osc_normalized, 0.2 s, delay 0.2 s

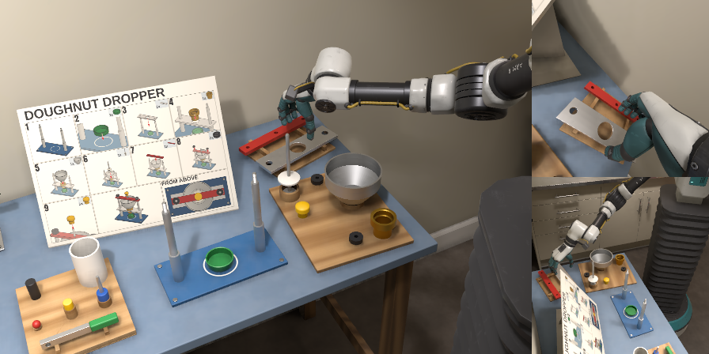R 430 -635 92, 0 1 -100, 67 -75 -1, 71, tips 15 4 124, 21 90 125, 4 90 126, -13 90 121, -27 91 108. Base. Camera 396 665 1000, 7 -77 -63, -100 -5 -5

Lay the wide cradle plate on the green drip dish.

[0.000, 0.002, -0.030, 0.000, 0.000, 0.000, -0.49, 0.000, 0.000, 0.000, 0.000, 0.000, 0.000, 0.000, 0.000, 0.000, 0.000, 0.000, 0.000, 0.000, 0.000, 0.000, 0.000, 0.000, 0.000]
